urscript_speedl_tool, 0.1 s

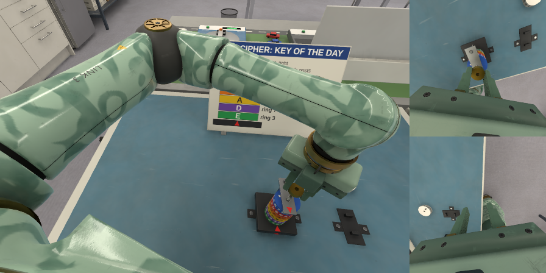R 500 370 -4, 1 100 -1, 13 -1 -99, 41. L 192 387 174, 0 100 -1, 78 -1 -62, 27. Base. Head 25 51. Camera 558, 0 77 63, 100 0 0

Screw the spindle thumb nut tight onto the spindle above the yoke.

speedl(in_tool([0.000, 0.000, 0.000, 0.00, 0.00, 0.00]), a=5) # right
rq_move(160) # right
speedl(in_tool([-0.015, -0.004, 0.040, 0.00, 0.00, 0.00]), a=5) # left
rq_move(216) # left
set_base([0.000, 0.000, 0.00])
set_head([0.00, 0.00])
